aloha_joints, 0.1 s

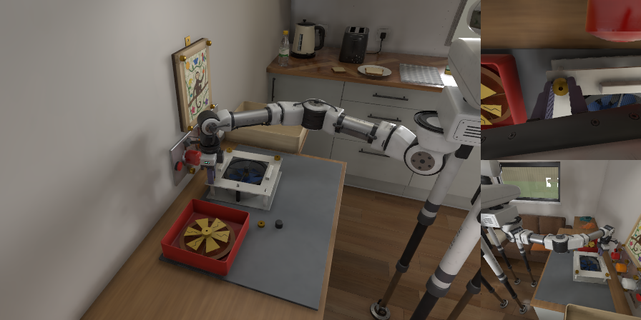R joints 20 94 -91 58 -86 91 -155, 896 106 99, 1 0 -100, 23 -97 0, 22. Torso joints 586. Base. Camera 487 916 798, 29 -77 -57, -94 -34 0
[0.348, 1.643, -1.589, 1.016, -1.503, 1.586, -2.706, 0.20, 0.586, 0.000, 0.000, 0.000]

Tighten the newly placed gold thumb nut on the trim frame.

[0.346, 1.649, -1.599, 1.015, -1.496, 1.583, -2.264, 0.00, 0.586, 0.000, 0.000, 0.000]
